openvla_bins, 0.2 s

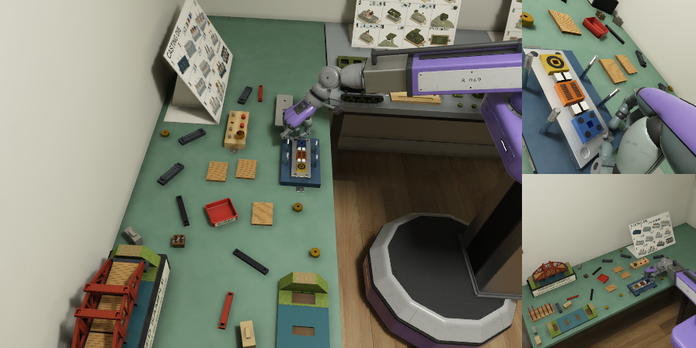R 112 -113 1366, -1 66 75, -92 29 -27, 6, tips 18 29 104, 18 66 105, 6 35 83, -9 31 74, -18 32 66. Base. Camera 975, 2 -66 -75

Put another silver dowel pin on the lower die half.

123 120 124 128 134 135 17 128 128 128 128 128 128 128 129 130 128 128 129 128 129 129 128 128 128
